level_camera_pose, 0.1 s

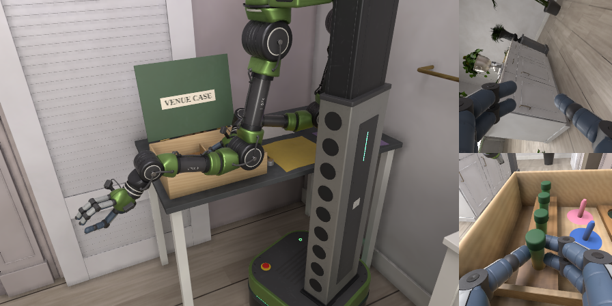R -97 646 1159, -74 46 -49, -56 -2 83, 11, tips 0 -13 145, 12 15 146, -12 16 146. L -428 610 764, -74 22 -63, -5 93 37, 44, tips 0 31 146, 12 -30 147, -12 -30 146. Base. Camera 715, -2 46 89, 100 4 0
R476662540426546451444498583011t500500500i500500500m500500500 L393652441426522437495593537044t500500500i500500500m500500500 B500500500

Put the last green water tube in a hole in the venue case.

R476662540426546451444498583012t500498500i500502500m500501500 Li500499500m500499500
